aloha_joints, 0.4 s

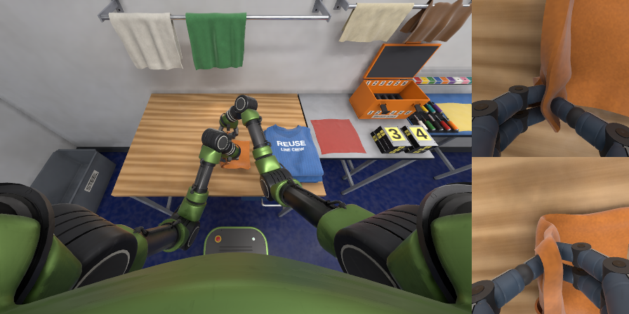R joints -18 31 79 39 -91 118, 623 38 916, 2 5 -100, -4 -100 -5, 2, tips 0 -10 142, 12 9 144, -12 9 144. L joints -23 6 119 23 -102 114, 481 46 915, 23 19 -95, -3 -98 -21, 1, tips 0 8 141, 12 -10 144, -12 -9 144. Torso joints 609. Base. Head 0 60. Camera 101 0 1598, 50 0 -87, 0 -100 0
[-0.404, 0.099, 2.071, 0.398, -1.780, 1.998, 0.01, 0.000, 0.008, 0.141, 0.012, -0.010, 0.144, -0.012, -0.009, 0.144, -0.321, 0.547, 1.385, 0.684, -1.588, 2.056, 0.01, 0.000, -0.010, 0.142, 0.012, 0.009, 0.144, -0.012, 0.009, 0.144, 0.609, 0.000, 0.000, 0.000, -0.002, 1.049]

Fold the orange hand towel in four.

[-0.468, 0.120, 2.033, 0.337, -1.771, 2.029, 0.00, 0.000, -0.016, 0.126, 0.012, 0.011, 0.134, -0.012, 0.011, 0.134, -0.276, 0.522, 1.401, 0.747, -1.586, 2.022, 0.00, 0.000, 0.015, 0.127, 0.012, -0.010, 0.134, -0.012, -0.011, 0.134, 0.609, 0.000, 0.000, 0.000, -0.001, 1.049]
